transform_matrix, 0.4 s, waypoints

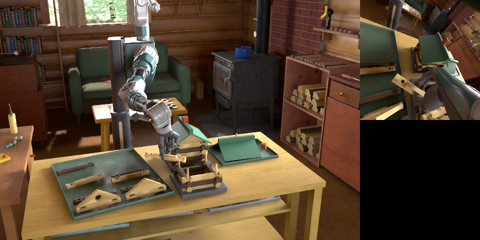R 96 -719 143, -5 -10 -99, 41 91 -11, 17, tips 15 31 124, 23 63 125, 6 63 125, -10 43 56, -22 42 51. Base. Camera 9 -2161 810, 10 94 -34, 99 -11 -2
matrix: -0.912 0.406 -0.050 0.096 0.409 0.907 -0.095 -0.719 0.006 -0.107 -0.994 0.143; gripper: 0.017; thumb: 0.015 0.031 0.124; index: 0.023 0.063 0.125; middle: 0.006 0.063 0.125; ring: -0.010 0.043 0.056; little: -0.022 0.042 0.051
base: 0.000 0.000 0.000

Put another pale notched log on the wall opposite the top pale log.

matrix: -1.000 -0.026 0.005 0.185 -0.027 0.994 -0.102 -0.690 -0.002 -0.102 -0.995 0.156; gripper: 0.002; thumb: 0.017 0.045 0.119; index: 0.022 0.055 0.123; middle: 0.006 0.057 0.122; little: -0.021 0.041 0.051
